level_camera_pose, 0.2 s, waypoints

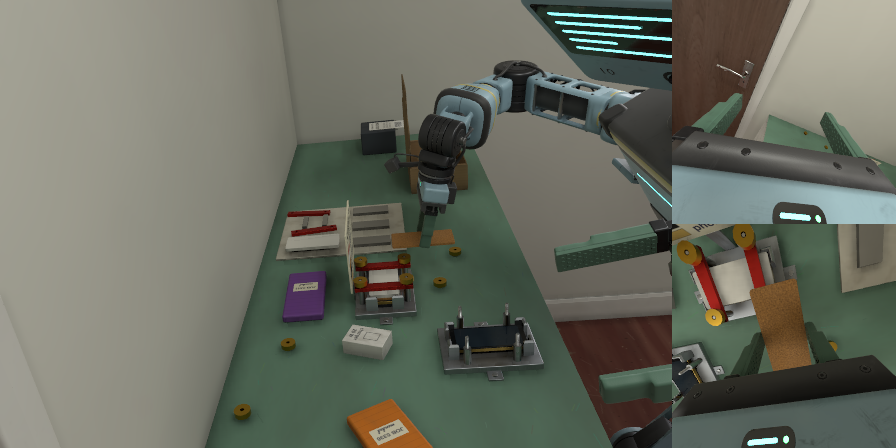R 115 586 1145, -21 98 1, 4 0 100, 57. L 157 276 384, -98 18 9, 4 -27 96, 110. Base. Camera 1506, -5 43 90, 99 11 0
R529647536479598501504500600057 L539569346402518509504473596110 B500500500

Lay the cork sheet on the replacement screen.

R533647520479598501504500600054
